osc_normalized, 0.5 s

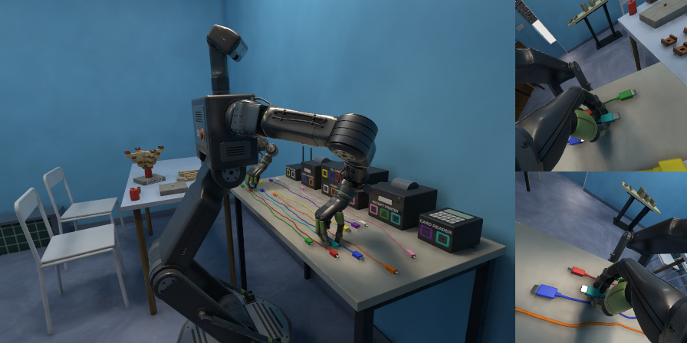R 246 -343 17, -1 -13 -99, -98 21 -2, 13, tips 16 27 125, 24 57 126, 6 54 125, -10 40 66, -22 39 60. L 255 349 15, -3 14 -99, 98 19 -1, 11, tips 15 -34 124, 24 -61 125, 6 -61 125, -10 -40 65, -22 -39 59. Base. Camera -249 -988 444, 36 90 -24, 92 -38 -5

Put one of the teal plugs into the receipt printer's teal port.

[-0.001, -0.002, 0.016, 0.000, 0.000, 0.000, 1.00, 0.013, 0.183, -0.067, -0.022, -0.071, -0.034, -0.006, -0.075, -0.042, 0.001, -0.001, -0.014, 0.000, 0.000, -0.014, 0.002, -0.004, 0.013, 0.000, 0.000, 0.000, 1.00, 0.007, -0.044, -0.019, -0.003, 0.023, -0.006, 0.001, 0.023, -0.011, 0.000, 0.000, -0.025, 0.006, -0.007, -0.020, 0.000, 0.000, 0.000]
